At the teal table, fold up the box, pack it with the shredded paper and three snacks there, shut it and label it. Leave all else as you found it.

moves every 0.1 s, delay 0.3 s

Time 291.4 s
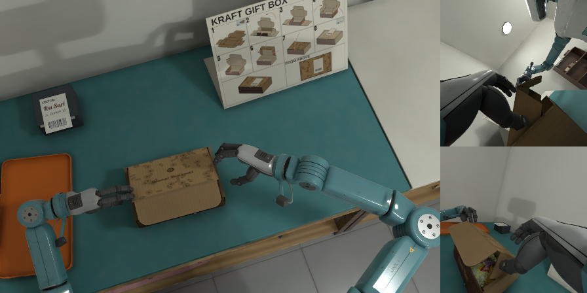C567 R505788360439578489441464572052t515514624i521580625m504580625e615774323 L439801345581552527448585494061t515491624i522416625m504415625e408816270

R485492496485519489500
R476494493486516490500
R465498488491511493500 Li500501499
R456502485498505497500
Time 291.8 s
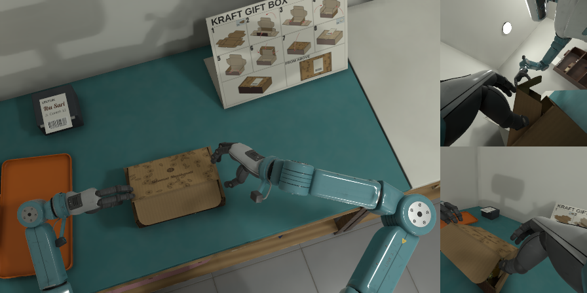C567 R501784359449585487461491592052t515514624i521580625m504580625e604767331 L439801345581552527448585494061t515491624i521416626m504415625e408816270

R455508484502501500500e459495514
R460514484503500501500e466500510
R473521487504500502500e478508506 Li501501500
R487528491505499502500e492515503
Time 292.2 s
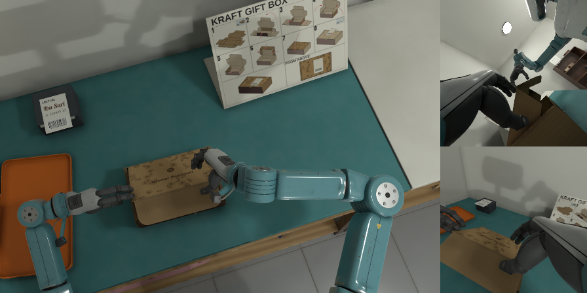C567 R482786352453587487470499595052t515514624i521580625m504580625e585763339 L439801345581552527448585494061t515491624i521415625m504415625e408816271

R496523494504499502500 L500501500
hold
hold
Li500499500
